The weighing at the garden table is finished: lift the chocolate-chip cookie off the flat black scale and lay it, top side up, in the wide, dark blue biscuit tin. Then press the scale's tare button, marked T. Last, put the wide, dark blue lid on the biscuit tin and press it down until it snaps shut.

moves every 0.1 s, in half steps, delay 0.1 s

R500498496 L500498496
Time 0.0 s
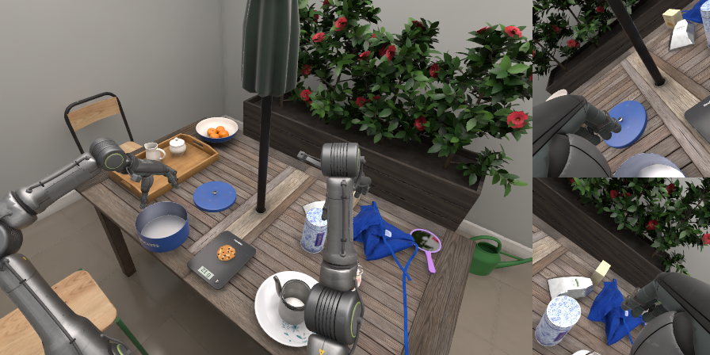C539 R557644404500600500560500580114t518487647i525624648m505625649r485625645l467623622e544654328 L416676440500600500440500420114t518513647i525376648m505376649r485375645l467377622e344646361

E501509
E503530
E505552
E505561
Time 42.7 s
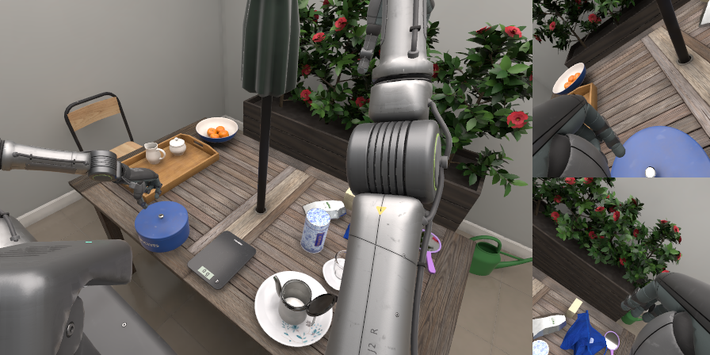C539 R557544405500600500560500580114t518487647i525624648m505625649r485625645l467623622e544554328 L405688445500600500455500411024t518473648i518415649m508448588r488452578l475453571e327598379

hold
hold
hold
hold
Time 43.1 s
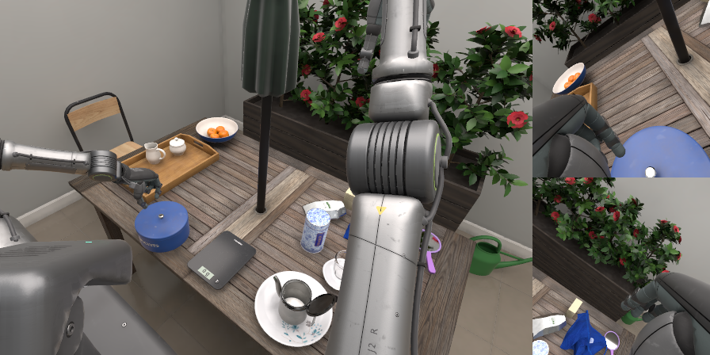C539 R557544405500600500560500580114t518487647i525624648m505625649r485625645l467623622e544554328 L405688445500600500455500411024t518473648i518415649m508448588r488452578l475453571e327598379

done
